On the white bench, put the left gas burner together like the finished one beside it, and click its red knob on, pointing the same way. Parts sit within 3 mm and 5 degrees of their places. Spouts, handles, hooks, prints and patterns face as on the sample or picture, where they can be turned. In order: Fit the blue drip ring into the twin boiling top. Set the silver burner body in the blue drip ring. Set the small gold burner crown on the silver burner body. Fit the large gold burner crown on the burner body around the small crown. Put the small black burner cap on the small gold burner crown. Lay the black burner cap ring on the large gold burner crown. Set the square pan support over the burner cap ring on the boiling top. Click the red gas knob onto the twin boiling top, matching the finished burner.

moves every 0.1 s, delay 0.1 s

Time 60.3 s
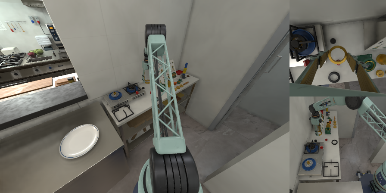C539 R503650525501600502593499538082e510515416

R450491474498503501500
R451492474499502501500
R451494475499502501500
R450495474499502501500
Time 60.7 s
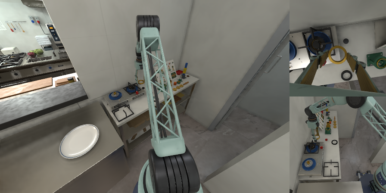C539 R482647514500600501594499534082e498507409

R450496474499502501500
R451497473499503500500
R451498474499503501500
R450498474499502501500
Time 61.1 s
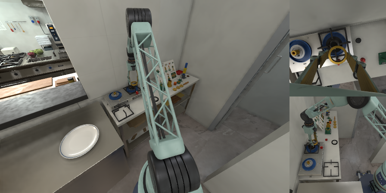C539 R464646504501600501595499531082e490503404

R450499474499502501500
R450500474499502501500
R451501474499502501500
R451502474499503501500
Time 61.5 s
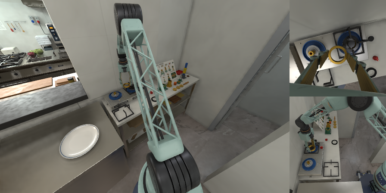C539 R443645493501600501596499527082e478500398

R450505474
R451507475499502501500
R458512478500502501500
R467516482500502501500
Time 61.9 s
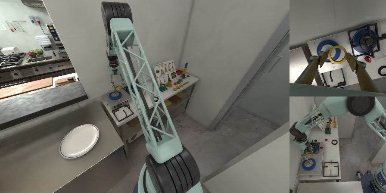C539 R423648483501600500597499524082e466500393

R480515489
R491513495
R499507499
R501502500
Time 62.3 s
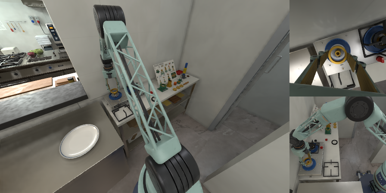C539 R413654477501600500598499522082e460503392

hold
hold
R500506500
R500513500
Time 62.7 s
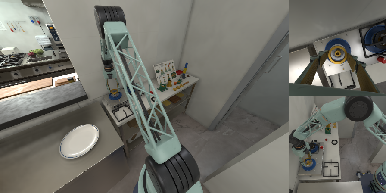C539 R413655477500600500598500522082e460503392

R499519501
R500518501
R500514500
R500509499500500500515
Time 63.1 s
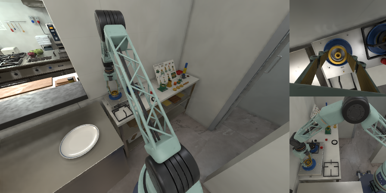C539 R413662477500600500598500522082e458507395

R500502500
hold
hold
hold
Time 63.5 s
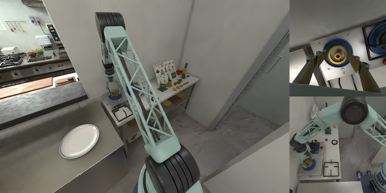C539 R413664477500600500598500522098e458508395

hold
R500494500
R501486501500501500500
R509475506500502500500
R519469513500503500460
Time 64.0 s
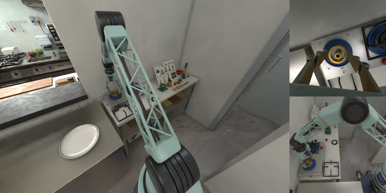C539 R413660478500600500598500521098e460505394

R531470521500505500460
R538476527499507500460
R543482531499509500460
R544486532500509500500
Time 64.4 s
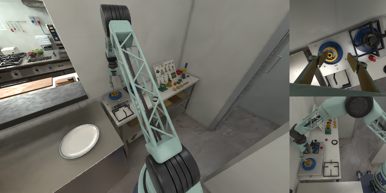C539 R426648487500600500599500513073e470502396

R544487532500509500500
R544489532500508499500
R545491533500508499500
R545491532501508499500
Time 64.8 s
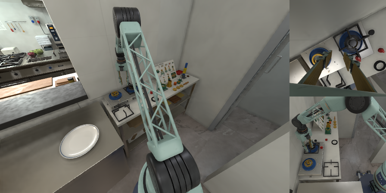C539 R445643500499600499600501501054e481505403

R546493533501508499500
R545496532501508499500
R545498533501509499500
R546500533501509499500
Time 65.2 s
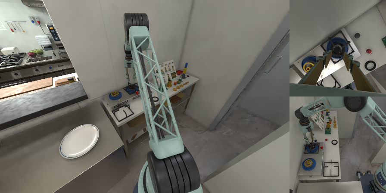C539 R461640512499600499600501490054e489509408

R545507533501508499500
R543513532501508500500
R540523529501508499500
R536532526501508499500
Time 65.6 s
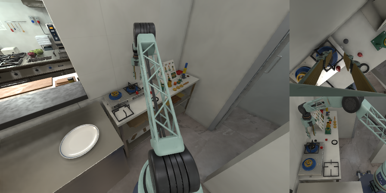C539 R482643528499600499597501476054e501522419

R527543520502508499500
R519549514502509499500
R511550508502508499500
R505548505502507499500
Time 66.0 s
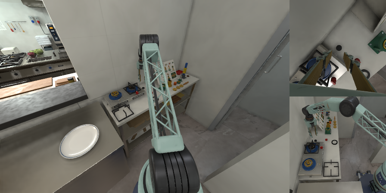C539 R493660535499600498593500465054e506536427

R502536502
R499522500502502500500
R499510500
hold
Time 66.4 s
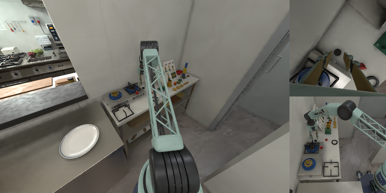C539 R494673536500600499592500460054e506541429

hold
hold
R499506500
R500512500
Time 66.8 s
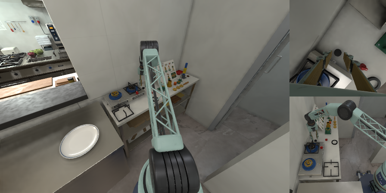C539 R494674536500600500591500460054e506541429

R500517500
R500517500
R500513500
R500508500
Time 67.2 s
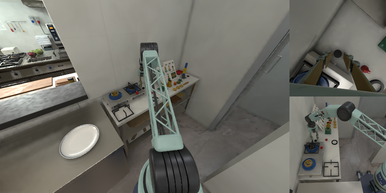C539 R494680536500600500591500460054e506544430

R500503500
hold
hold
R500499500500500500475
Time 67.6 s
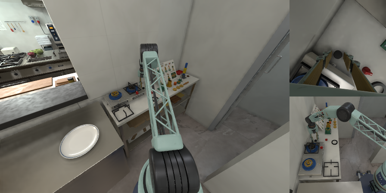C539 R494682536500600500591500460054e506545431

R500500500
hold
hold
hold
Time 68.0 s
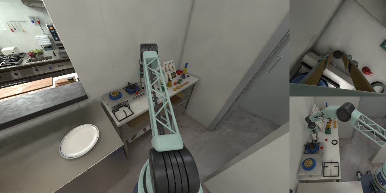C539 R494682536500600500591500460038e506545431

hold
hold
hold
R500493500
R500485500
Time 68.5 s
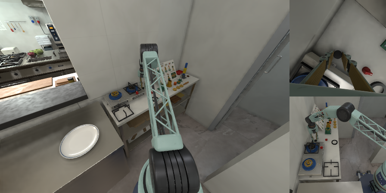C539 R494682536500600500591500460037e506545430

R499471499500499500500
R498460498500498500500
R494450495499496500500
R490448493499494500500
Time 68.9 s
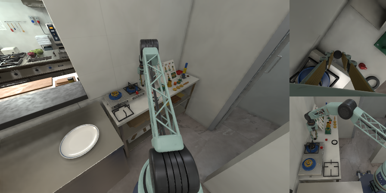C539 R493666535499600501593501462037e505535426

R484451489499494499500
R477454484499493499500
R470460478499493500500
R466467475498493500500
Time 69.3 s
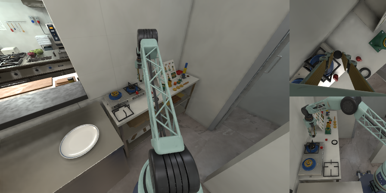C539 R486649530500600501596500470037e503524421

R462475472498493500500
R459481470498494500500
R457485469499494500500
R457489469499493500500
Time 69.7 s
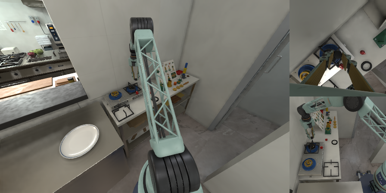C539 R470639518500600501598500480037e494512412

R457492469499493500500
R456494469498493501500
R456496468498493501500
R456498468499493501500
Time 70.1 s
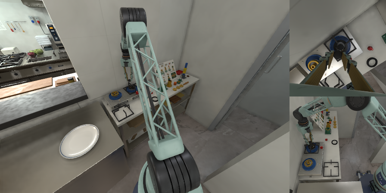C539 R451636505501600501599500490037e484503403

R456501468499493501500
R456503468499493501500
R456506468499494501500
R457509468499494500500
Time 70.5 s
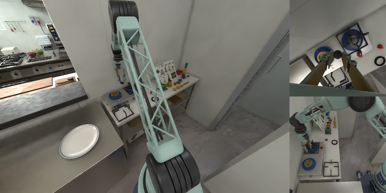C539 R433636492500600501600500500037e475498395

R458516470499493501500
R462523473499493501500
R472529480499494501500
R482532487499495501500
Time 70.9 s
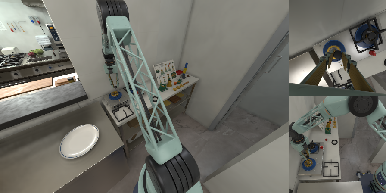C539 R416644480501600500600499509037e464498390

R491527494
R497517497
R500507499
hold
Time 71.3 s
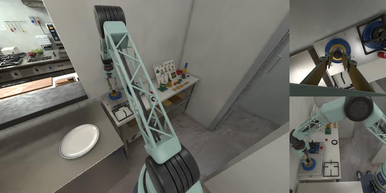C539 R413654477500600500599500513037e460503392

hold
hold
hold
R500504500500499500500
R500507501
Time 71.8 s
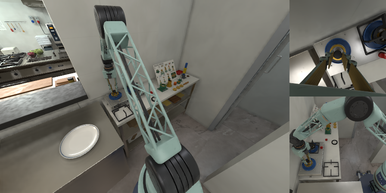C539 R413654477500600500599500513037e460503392

R500509501
R501508500
R500506500
R500504500501500500517
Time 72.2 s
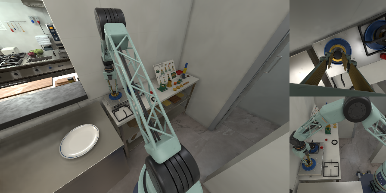C539 R413658477500600499599500514037e459504393

hold
R500500500
hold
hold
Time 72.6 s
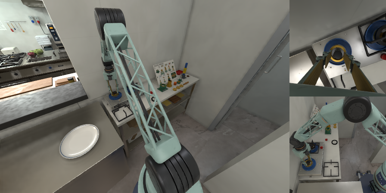C539 R413658477500600500599500514054e459504393

hold
R500494500
R502487500
R510480500
R522480500500500500540
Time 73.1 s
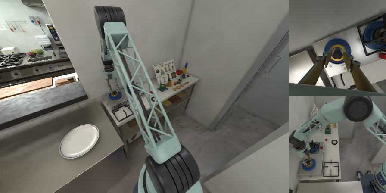C539 R414654477500600501599500514054e461502391

R537487499499500500540
R548495499499500500540
R554502500499501500540
R555504499499500500536
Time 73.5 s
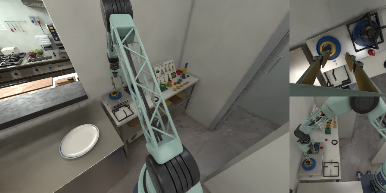C539 R430650477499600500599501514077e469496390

R555506499500500499500
R555508499
R554509500
R554509500
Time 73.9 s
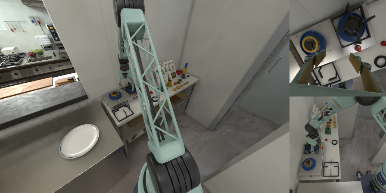C539 R453653477499600501599501513106e482492391

R554510499
R554511499
R554511499
R554511500
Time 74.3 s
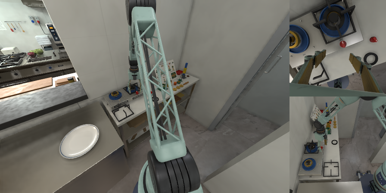C539 R478658476499600500599501513106e497490394

R553511500
R553512500
R553513499
R553514499
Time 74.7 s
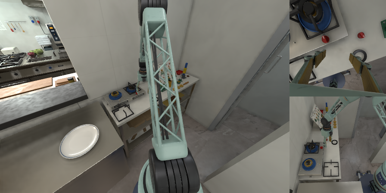C539 R498662476499600500599501513106e507490396

R553514500
R552515499
R548517499
R541519500
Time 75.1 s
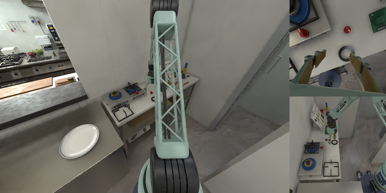C539 R520669476499600500599501513106e520493400

R527518500
R514514500
R503507500
hold
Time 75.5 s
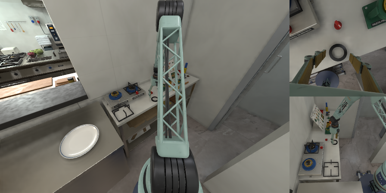C539 R530675476499600500599501513106e528497403

hold
hold
R500505501
R501511501
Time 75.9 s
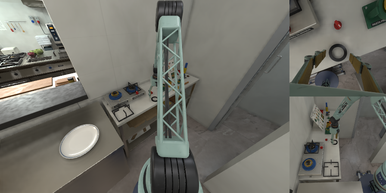C539 R530676476500600500599500513106e527497403

R501515501
R500515500
R499512500
R500508500
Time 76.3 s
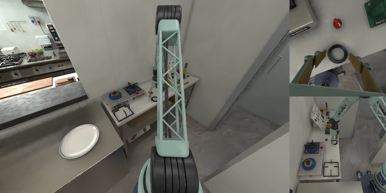C539 R530682476500600500599500513106e527502407

R500504500
R500501500
hold
R500499500500500500476
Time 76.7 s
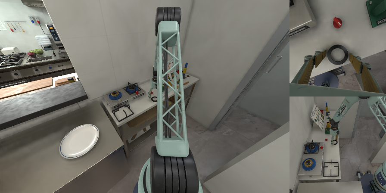C539 R530683476500600500599500513106e527502407

hold
hold
hold
hold
hold
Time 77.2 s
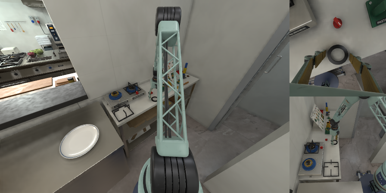C539 R530683476500600500599500513104e527502407

hold
hold
hold
hold
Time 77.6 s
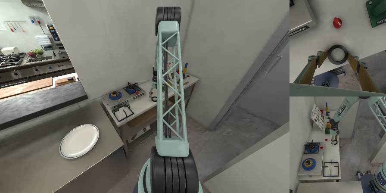C539 R530683476500600500599500513090e527502407

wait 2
R500494500
R498485500
R490472500
R480464500
R466464500
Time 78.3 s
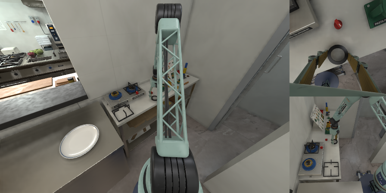C539 R529677476500600500599500513090e526498404

R456470501
R448477501
R447481501
R446483500
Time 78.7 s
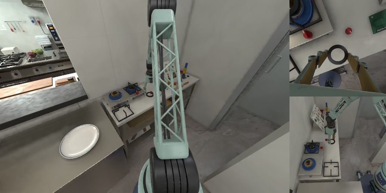C539 R512664477501600500599499513090e515491398

R445485501
R445486500
R446487501
R446487500
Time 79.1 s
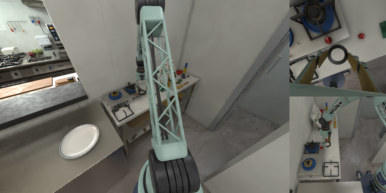C539 R489658477501600500599499513090e502489394

R445488501
R445490500
R444490501
R445491501
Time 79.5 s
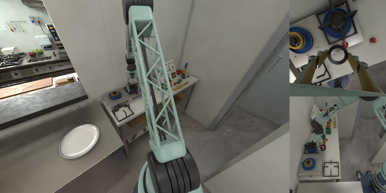C539 R463652477501600500599499513090e486490391

R445491501
R444492501
R444493500
R444495501
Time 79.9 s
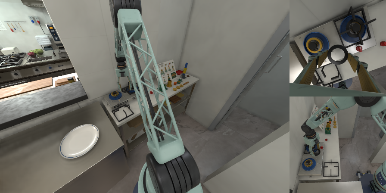C539 R442649477501600500599499513090e477492390

R445499500
R450504500
R459510500
R476513501
